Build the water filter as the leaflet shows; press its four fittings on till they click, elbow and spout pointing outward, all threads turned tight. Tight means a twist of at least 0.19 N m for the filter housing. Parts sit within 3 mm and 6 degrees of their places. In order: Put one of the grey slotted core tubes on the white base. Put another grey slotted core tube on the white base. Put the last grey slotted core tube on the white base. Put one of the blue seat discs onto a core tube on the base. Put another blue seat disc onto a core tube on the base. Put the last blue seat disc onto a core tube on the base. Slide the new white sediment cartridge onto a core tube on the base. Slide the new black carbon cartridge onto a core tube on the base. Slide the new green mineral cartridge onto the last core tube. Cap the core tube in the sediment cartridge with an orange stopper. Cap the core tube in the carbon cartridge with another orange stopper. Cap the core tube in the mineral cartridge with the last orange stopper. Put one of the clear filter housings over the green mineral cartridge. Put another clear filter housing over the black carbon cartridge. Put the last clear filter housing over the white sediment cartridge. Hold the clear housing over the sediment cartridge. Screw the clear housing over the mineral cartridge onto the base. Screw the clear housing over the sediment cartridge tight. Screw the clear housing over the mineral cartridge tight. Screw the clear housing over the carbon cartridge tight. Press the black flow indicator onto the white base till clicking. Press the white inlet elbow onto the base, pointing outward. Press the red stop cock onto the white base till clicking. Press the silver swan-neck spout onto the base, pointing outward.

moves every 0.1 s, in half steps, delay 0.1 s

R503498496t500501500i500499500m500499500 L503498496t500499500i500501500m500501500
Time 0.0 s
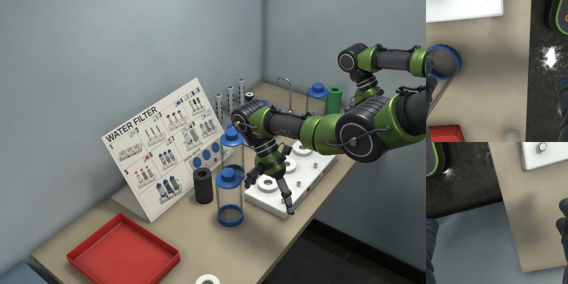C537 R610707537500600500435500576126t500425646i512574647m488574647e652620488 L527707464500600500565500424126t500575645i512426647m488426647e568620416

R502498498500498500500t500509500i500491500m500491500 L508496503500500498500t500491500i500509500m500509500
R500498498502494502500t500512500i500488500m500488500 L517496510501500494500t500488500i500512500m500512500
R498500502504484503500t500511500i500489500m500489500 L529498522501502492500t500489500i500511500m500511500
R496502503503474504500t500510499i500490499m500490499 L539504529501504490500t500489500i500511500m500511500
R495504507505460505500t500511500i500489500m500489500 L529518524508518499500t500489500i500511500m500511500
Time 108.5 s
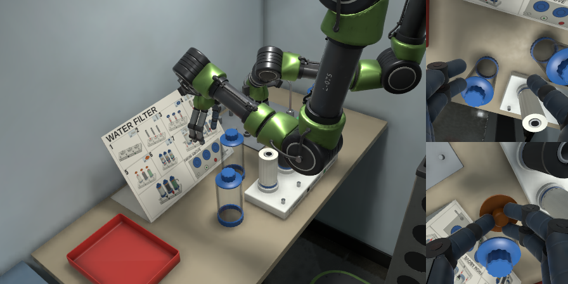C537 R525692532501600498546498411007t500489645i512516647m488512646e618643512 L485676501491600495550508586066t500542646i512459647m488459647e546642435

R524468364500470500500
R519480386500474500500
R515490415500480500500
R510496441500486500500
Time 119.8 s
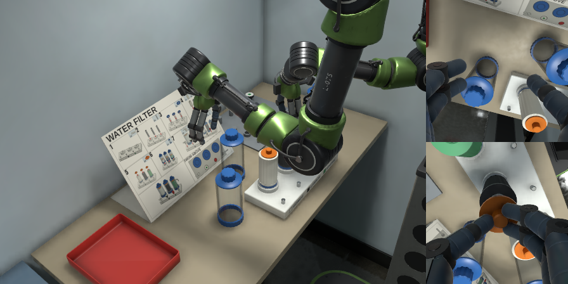C537 R547686524503600498543496410008t500488645i512514646m488513647e638642512 L485676501491600495550508586066t500542646i512459647m488459647e546642435

R502538498498500500500
R502536498
R502530500
R502526500
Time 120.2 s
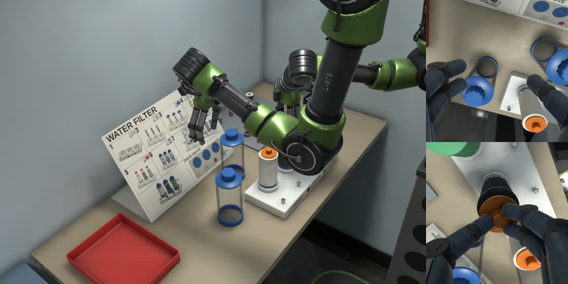C537 R547692524504600497543495410008t500488645i512514646m488513647e638642512 L485676501491600495550508586066t500542646i512459647m488459647e546642435

R502518500
hold
hold
hold
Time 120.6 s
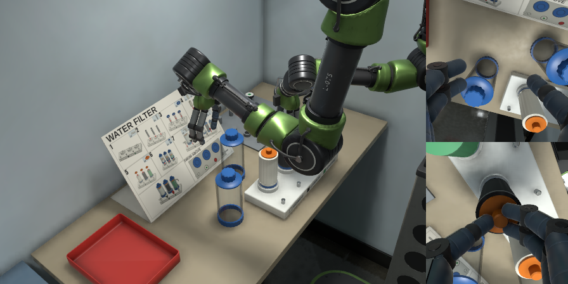C537 R547696524504600497543495410008t500488645i512514646m488513647e639642512 L485676501491600495550508586066t500542646i512459647m488459647e546642435

hold
R500498498t500504499i500497499m500496499
R500496498t500501500i500499500m500500501
Rt500499500i500502500m500502500
R502492500t500497500i500503500m500503500
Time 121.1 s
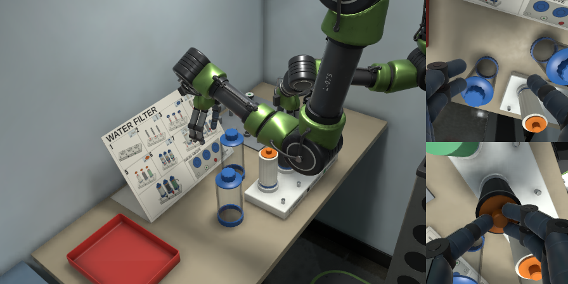C537 R547696524504600497543495410009t500488646i512514647m488514647e639642512 L485676501491600495550508586066t500542646i512459647m488459647e546642435

R502482500t500496499i500504499m500504499
R502472502t500491500i500508500m500508500
R498460518500504500500t500485500i500514500m500513500
R495456542498510500500i500510500
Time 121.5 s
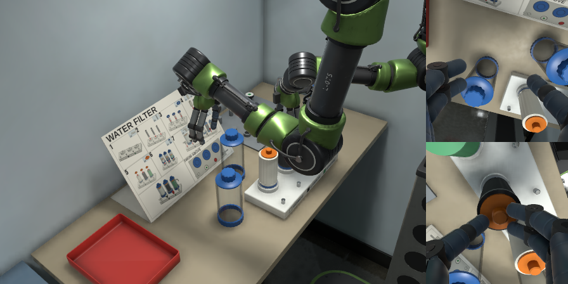C537 R547693524504600497543495410022t500481645i512521646m488520647e639642512 L485676501491600495550508586066t500542646i512459647m488459647e546642435

R487468581498520500500i500506500
R483490615498530500500
R479520643498536500500
R480542655500538500500
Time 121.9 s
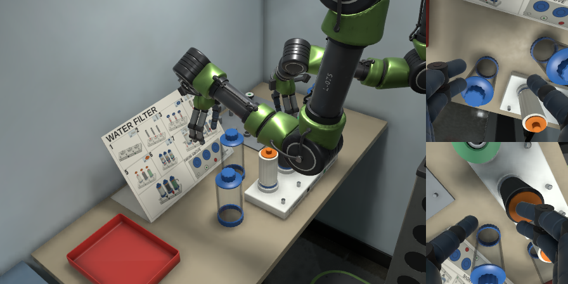C537 R544689537503600495533494406041t500470645i512528646m488529647e634643511 L485676500491600496550508586066t500542646i512459647m488459647e546642435

R483562657502538500500
R486576653504536501500
R488586650504536501500
R491590648504534501500
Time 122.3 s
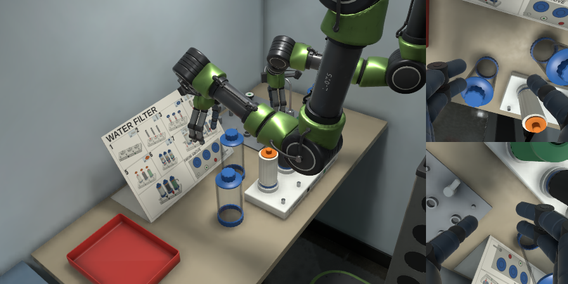C537 R541699561502600494513493401041t500470645i512529646m488529647e624643513 L485676501491600496550508586066t500542646i512459647m488459647e546642435

R493592648502534500500
R495588649502534500500
R499580645502534502500
R504570640502532502500
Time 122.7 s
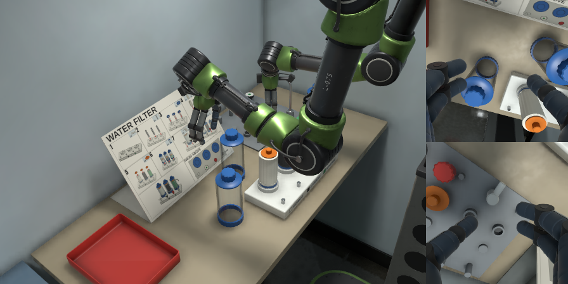C537 R540713584501600493495493400041t500470645i512529646m488529647e611641521 L485676501491600496550508586066t500542646i512459647m488459647e546642435

R510556622504530503500
R515540601504526503500
R517526573504520503500
R514514548504514503500
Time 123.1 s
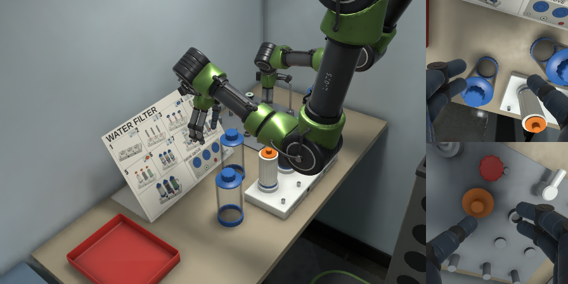C537 R541722603499600494479494402041t500470645i512529646m488529647e600637534 L485676501491600495550508586066t500542646i512459647m488459647e546642435

R509508525
R504502513
hold
hold
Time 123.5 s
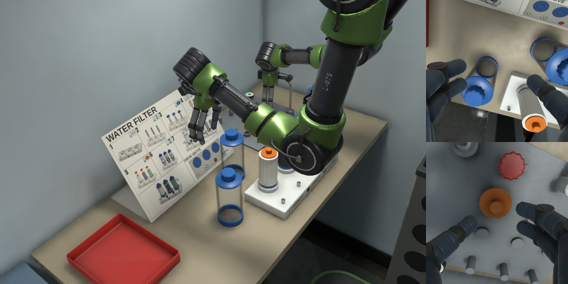C537 R542723608498600495475495403041t500470645i512529646m488529647e598635538 L486676501491600495550508586066t500542646i512459647m488459647e546642435

R502498498
hold
R502500498t500504500i500496500m500495500
R502512498t500505500
R500524498500500498500t500505500i500495500m500495500
R500536500t500505500i500496500m500494500
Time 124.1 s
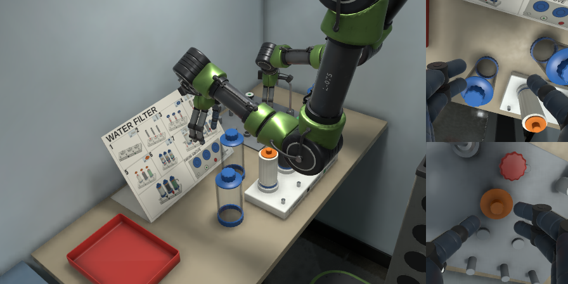C537 R542724608498600495475495403034t500474645i512525646m488525647e598635538 L485676501491600495550508586066t500542646i512459647m488459647e546642435

R498542500t500505500i500496500m500495500
R500540498t500505500i500496500m500494500
R500530498t500505500i500496500m500494500
Rt500505500i500496500m500494500
